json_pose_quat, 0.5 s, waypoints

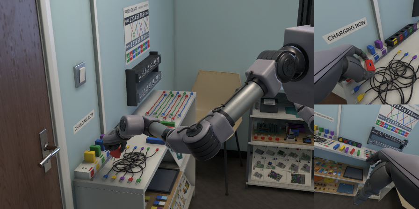R 498 -127 153, 8 40 -91, 86 44 26, 96, tips 15 -12 123, 26 105 124, 5 106 125, -16 106 122, -40 102 103. L 505 568 97, 26 -23 -94, -91 -39 -16, 9, tips 20 -38 125, 24 -88 126, 5 -34 75, -11 -33 67, -26 -32 61. Base. Camera -758 1174 785, 80 -50 -34, -54 -84 -3
{"right": {"position": [0.498, -0.127, 0.153], "rotation": [0.069, -0.491, -0.846, -0.195], "gripper": 0.096, "thumb": [0.015, -0.012, 0.123], "index": [0.026, 0.105, 0.124], "middle": [0.005, 0.106, 0.125], "ring": [-0.016, 0.106, 0.122], "little": [-0.040, 0.102, 0.103]}, "left": {"position": [0.505, 0.568, 0.097], "rotation": [0.022, 0.816, -0.551, 0.174], "gripper": 0.009, "thumb": [0.020, -0.038, 0.125], "index": [0.024, -0.088, 0.126], "middle": [0.005, -0.034, 0.075], "ring": [-0.011, -0.033, 0.067], "little": [-0.026, -0.032, 0.061]}, "base": [0.000, 0.000, 0.000]}

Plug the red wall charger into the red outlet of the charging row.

{"right": {"position": [0.498, -0.128, 0.153], "rotation": [0.068, -0.491, -0.846, -0.195]}, "left": {"position": [0.504, 0.664, 0.110], "rotation": [0.134, 0.867, -0.396, 0.271], "gripper": 0.000, "thumb": [0.023, -0.059, 0.116], "index": [0.022, -0.064, 0.124], "ring": [-0.010, -0.033, 0.068], "little": [-0.026, -0.032, 0.062]}}
